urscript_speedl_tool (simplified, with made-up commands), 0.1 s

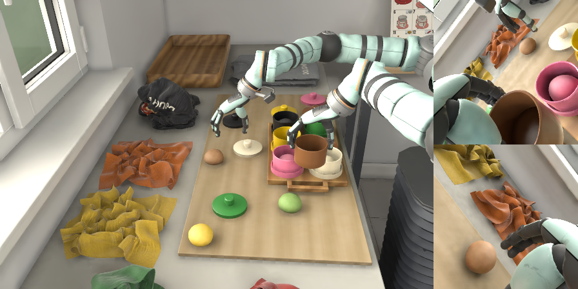R 12 584 998, 1 100 0, -100 1 -5, 60, tips 13 3 104, 20 77 106, 5 75 105. L 198 534 835, 0 100 -1, 98 0 -21, 72, tips 13 2 104, 20 -83 105, 5 -82 105. Base. Camera 690, -3 53 85, 100 5 0

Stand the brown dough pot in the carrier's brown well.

right: speedl(in_tool([0.011, 0.159, 0.059, -0.02, 0.00, -0.21]), a=5)
right: rq_move(79)
right: set_thumb([0.000, -0.070, 0.001])
right: set_index([0.010, -0.014, 0.001])
right: set_middle([0.000, 0.028, 0.010])
left: speedl(in_tool([0.233, 0.047, -0.044, 0.01, 0.07, 0.20]), a=5)
left: rq_move(74)
left: set_thumb([0.000, 0.000, 0.000])
left: set_index([0.000, 0.000, 0.000])
left: set_middle([0.000, 0.000, 0.000])
set_base([0.000, 0.000, 0.00])
